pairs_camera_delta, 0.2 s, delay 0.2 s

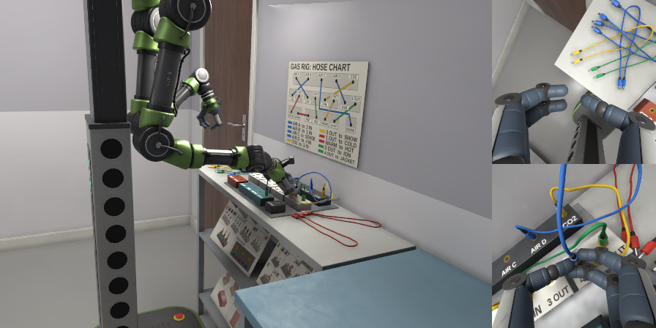R 183 101 1397, 67 68 30, -8 47 -88, 0, tips 0 -7 127, 12 13 132, -12 -4 128. L -168 -162 1757, -8 83 56, 78 40 -48, 17, tips 0 17 129, 12 -16 131, -12 -16 131. Base. Camera 1334, 3 -97 -24

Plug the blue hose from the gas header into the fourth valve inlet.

R: position x=-6 y=+5 z=+1 rotation rx=+0.0 ry=-0.1 rz=+0.2 thumb thumb_x=+0 thumb_y=+15 thumb_z=-11 index index_x=+0 index_y=-18 index_z=-11 middle middle_x=+0 middle_y=-9 middle_z=-7 | L: position x=+0 y=+0 z=+0 grip=+1 thumb thumb_x=+0 thumb_y=+0 thumb_z=+0 index index_x=+0 index_y=+0 index_z=+0 middle middle_x=+0 middle_y=+0 middle_z=+0 | base forward=+0 left=+0 turn_left=+0.0
